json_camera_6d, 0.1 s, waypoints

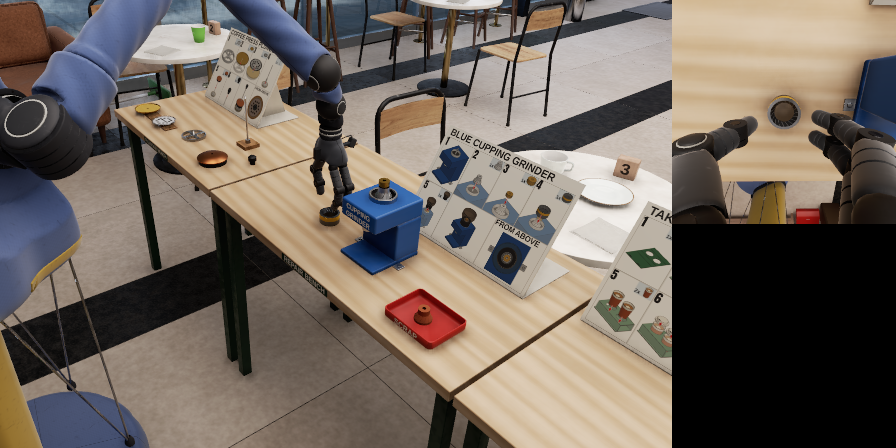R -18 -80 1653, -2 85 53, 57 45 -69, 70, tips 0 -46 176, 15 46 178, -15 46 178. Base. Camera 1683, 2 -84 -53
{"arm": {"position": [-0.018, -0.080, 1.653], "rotation": [0.825, -0.288, 0.487, 0.565, 0.447, -0.693], "gripper": 0.070, "thumb": [0.000, -0.046, 0.176], "index": [0.015, 0.046, 0.178], "middle": [-0.015, 0.046, 0.178]}, "base": [0.000, 0.000, 0.000]}

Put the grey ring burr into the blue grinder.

{"arm": {"position": [-0.019, -0.075, 1.656], "rotation": [0.834, -0.284, 0.473, 0.552, 0.453, -0.700], "gripper": 0.070, "thumb": [0.000, -0.047, 0.176], "index": [0.015, 0.046, 0.178], "middle": [-0.015, 0.046, 0.178]}, "base": [0.000, 0.000, 0.000]}
